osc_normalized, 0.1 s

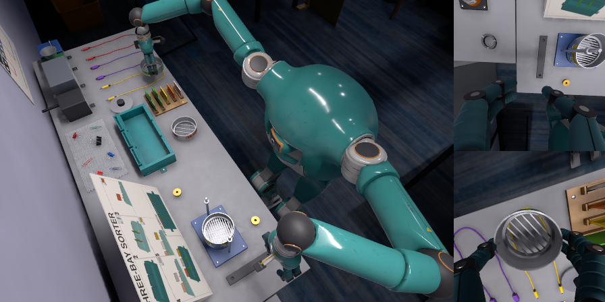R 295 -717 73, 0 0 -100, 33 94 0, 94, tips 0 -58 146, 12 53 147, -12 53 147. L 441 283 218, 0 0 -100, -9 -100 0, 40, tips 0 29 146, 12 -28 147, -12 -28 147. Base. Camera 648 342 1007, -32 -43 -84, -81 59 0

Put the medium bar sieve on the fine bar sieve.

[0.013, 0.028, 0.080, 0.000, 0.000, 0.000, -0.26, 0.000, 0.000, 0.000, 0.000, 0.000, 0.000, 0.000, 0.000, 0.000, 0.000, 0.000, 0.000, 0.000, 0.000, 0.000, 0.37, 0.000, 0.000, 0.000, 0.000, 0.000, 0.000, 0.000, 0.000, 0.000, 0.000, 0.000, 0.000]
